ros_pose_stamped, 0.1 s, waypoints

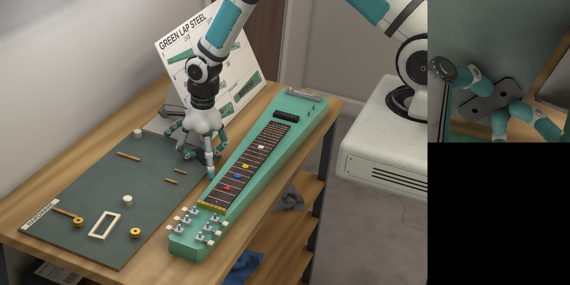R 572 -61 10, 0 0 -100, -52 -85 0, 26, tips 0 -23 133, 111 -36 130, 11 17 132, -11 17 133, -108 -35 134. Base. Camera -56 1243 976, 35 -77 -54, -90 -44 4
pose: {position: {x: 0.5721, y: -0.0609, z: 0.0097}, orientation: {x: 0.962, y: -0.273, z: -0.001, w: 0.002}}
gripper: {position: 0.0264}
thumb: {thumb_x: 0.0000, thumb_y: -0.0233, thumb_z: 0.1326}
index: {index_x: 0.1113, index_y: -0.0360, index_z: 0.1296}
middle: {middle_x: 0.0113, middle_y: 0.0167, middle_z: 0.1323}
ring: {ring_x: -0.0112, ring_y: 0.0167, ring_z: 0.1326}
little: {little_x: -0.1081, little_y: -0.0351, little_z: 0.1336}
base: {forward: 0.0000, left: 0.0000, turn_left: 0.000}

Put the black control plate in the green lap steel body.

pose: {position: {x: 0.5722, y: -0.0611, z: 0.0114}, orientation: {x: 0.962, y: -0.273, z: -0.002, w: 0.003}}
gripper: {position: 0.0120}
thumb: {thumb_x: 0.0000, thumb_y: -0.0192, thumb_z: 0.1305}
index: {index_x: 0.1114, index_y: -0.0361, index_z: 0.1295}
middle: {middle_x: 0.0102, middle_y: 0.0127, middle_z: 0.1298}
ring: {ring_x: -0.0098, ring_y: 0.0128, ring_z: 0.1299}
little: {little_x: -0.1104, little_y: -0.0359, little_z: 0.1314}
base: {forward: -0.0007, left: -0.0004, turn_left: 0.000}
